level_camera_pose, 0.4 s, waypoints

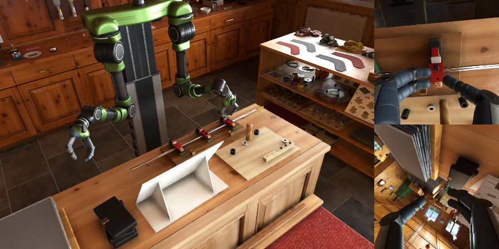R -508 821 947, 16 55 -82, 61 60 52, 41, tips 0 -30 145, 12 29 147, -12 29 147. L 195 1009 1484, 0 100 0, 91 0 41, 20, tips 0 19 130, 12 -18 130, -12 -18 130. Base. Camera 1967, -3 58 81, 100 6 0
R373705487516555418561560552041t500500500i500500500m500500500 L549752621500600500591500541020t500500500i500500500m500500500 B500500500

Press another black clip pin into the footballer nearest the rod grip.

Rt500500501i500500501m500500501 L572736594509599488600491499020
